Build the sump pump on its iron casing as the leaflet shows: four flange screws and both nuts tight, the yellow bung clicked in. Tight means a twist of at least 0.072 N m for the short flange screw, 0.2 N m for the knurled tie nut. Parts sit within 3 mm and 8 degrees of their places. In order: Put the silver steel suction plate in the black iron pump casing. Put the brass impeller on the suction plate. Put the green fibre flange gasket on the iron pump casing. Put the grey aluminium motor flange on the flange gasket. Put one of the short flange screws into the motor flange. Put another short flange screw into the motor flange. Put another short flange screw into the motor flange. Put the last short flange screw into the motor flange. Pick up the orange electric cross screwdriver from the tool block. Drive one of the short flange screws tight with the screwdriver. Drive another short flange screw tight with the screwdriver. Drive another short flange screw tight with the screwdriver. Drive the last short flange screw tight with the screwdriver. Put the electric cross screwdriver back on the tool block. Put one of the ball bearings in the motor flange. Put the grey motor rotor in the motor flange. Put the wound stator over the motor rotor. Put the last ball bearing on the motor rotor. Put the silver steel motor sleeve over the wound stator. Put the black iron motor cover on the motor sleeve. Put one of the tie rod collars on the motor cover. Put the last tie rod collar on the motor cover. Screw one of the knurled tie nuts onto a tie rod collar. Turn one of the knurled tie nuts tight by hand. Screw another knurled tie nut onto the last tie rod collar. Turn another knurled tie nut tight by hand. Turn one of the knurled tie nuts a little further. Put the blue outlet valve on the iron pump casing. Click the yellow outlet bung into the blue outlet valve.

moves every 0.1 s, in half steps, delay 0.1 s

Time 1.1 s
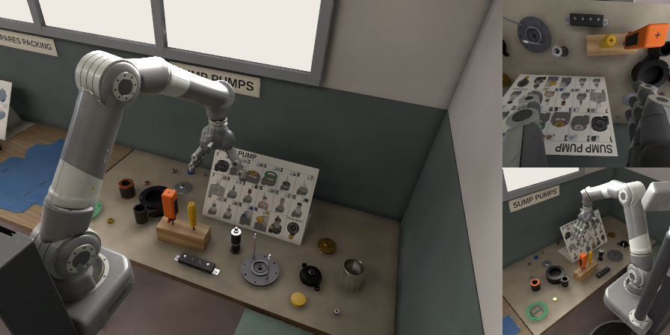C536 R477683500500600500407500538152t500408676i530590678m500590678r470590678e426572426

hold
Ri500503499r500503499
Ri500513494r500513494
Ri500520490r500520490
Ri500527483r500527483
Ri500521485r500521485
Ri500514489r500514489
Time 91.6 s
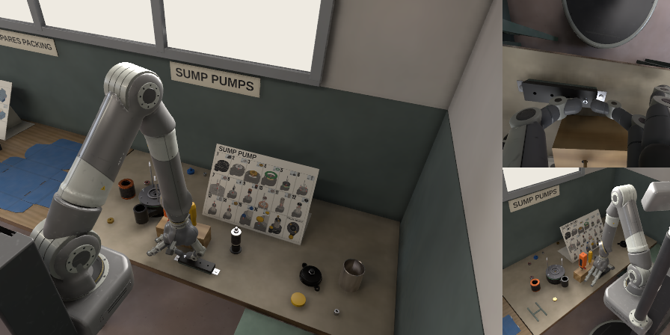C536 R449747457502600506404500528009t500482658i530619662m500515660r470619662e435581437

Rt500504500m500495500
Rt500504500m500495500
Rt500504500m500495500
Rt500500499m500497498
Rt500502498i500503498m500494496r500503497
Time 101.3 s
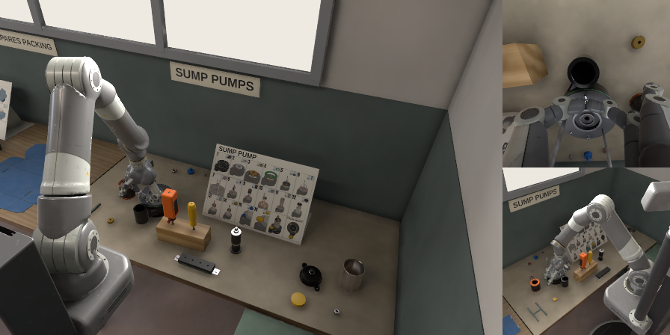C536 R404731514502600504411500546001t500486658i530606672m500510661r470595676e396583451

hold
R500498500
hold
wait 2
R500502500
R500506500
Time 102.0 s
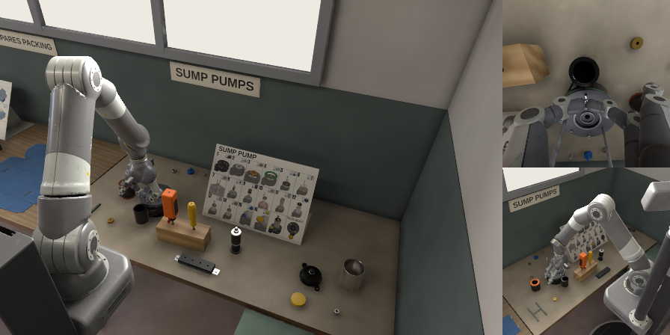C536 R404730514502600503411500546001t500486658i530606672m500510661r470595676e396583451

R502510500
R502510500m500493497
R500508500
R500500500
R500498500
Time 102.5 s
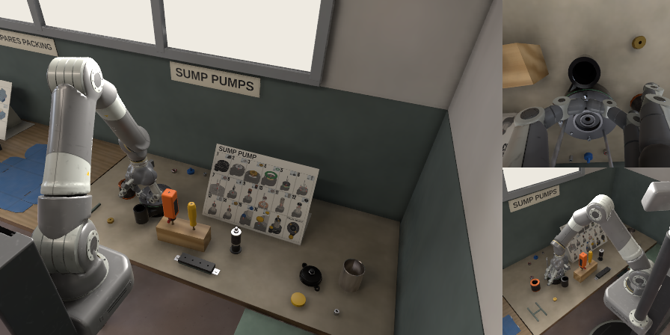C536 R405731514502600503411500546001t500486658i530606672m500510661r470595676e396584452

hold
hold
hold
hold
R498494502500500500500
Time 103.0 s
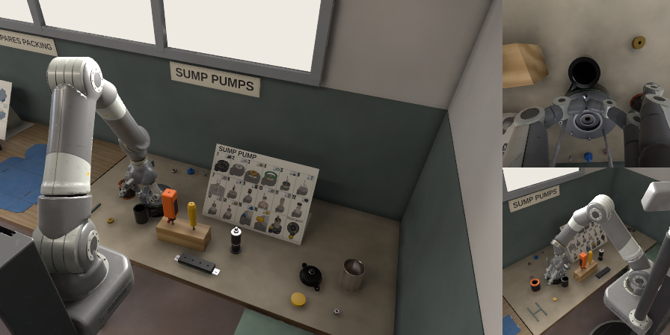C536 R405731514502600503411500546001t500486658i530606672m500510662r470595676e396583452

R496488501
R498490500
R500496500
Rt500503499m500492495
hold
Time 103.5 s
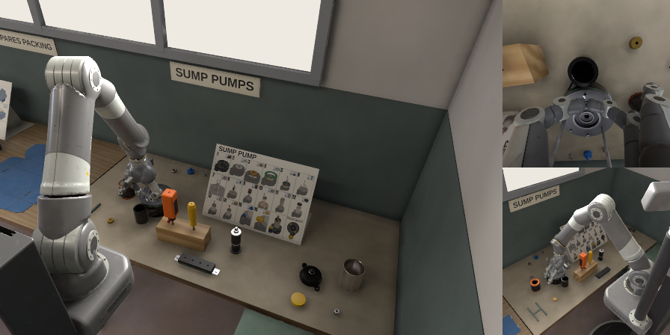C536 R404730514502600503411500546001t500486657i530606672m500511662r470595676e396583451

hold
R500502500500500498500
R498506502
R496510501
R498510502502500500500
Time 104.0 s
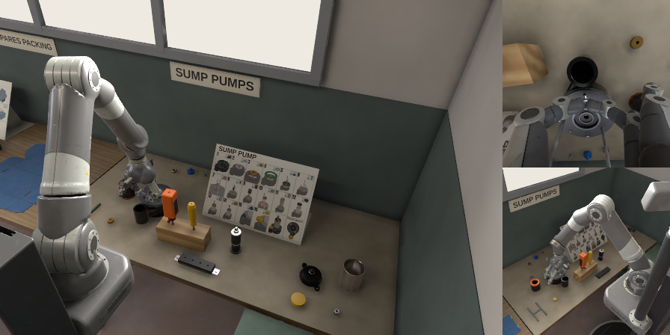C536 R404731514503600503411501546001t500486659i530606672m500510661r470595676e395583452

R500508500
R500506498
R500506500
R500510500
R500500500
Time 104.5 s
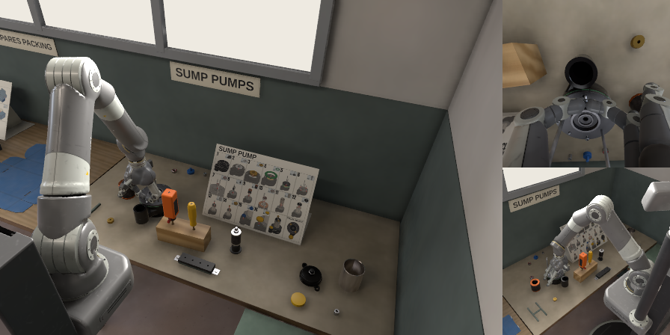C536 R404732514503600505411500546001t500485658i530606672m500510660r470595676e395584452

hold
hold
hold
hold
hold
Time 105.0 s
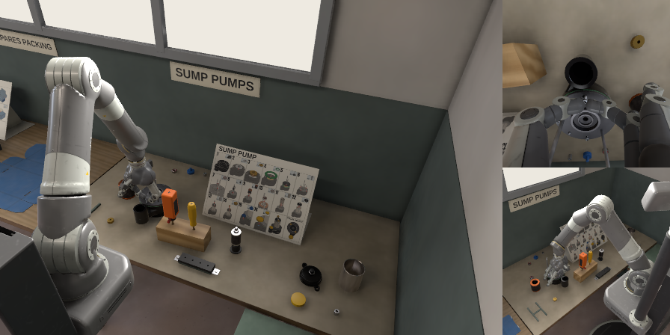C536 R403732514503600504411500546001t500485659i530606672m500509660r470595676e395584452

R502496500
R500490500
R500488498t500505497m500494497
R500492498
R500496498
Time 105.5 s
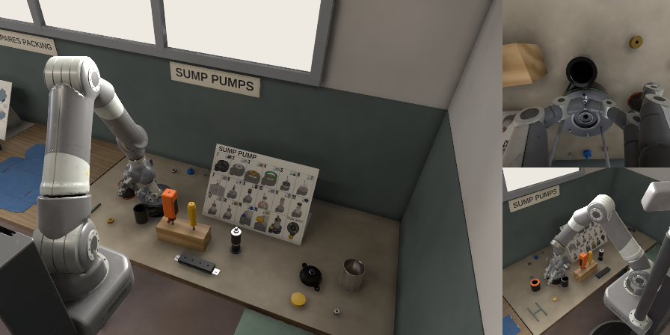C536 R404730514502600504411500546001t500485659i530606672m500509660r470595676e395582451

R500498500
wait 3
R500502498
R503506496498498500500
R503508496
R500510498
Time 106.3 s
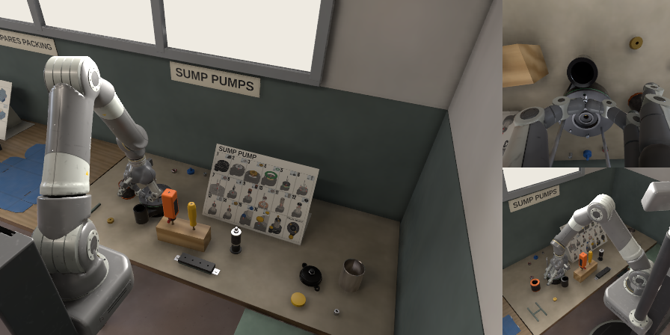C536 R404730513503600503411501546001t500485659i530606672m500509661r470595676e396583451

R500510498
R500506500
R500506500
R500500500
hold
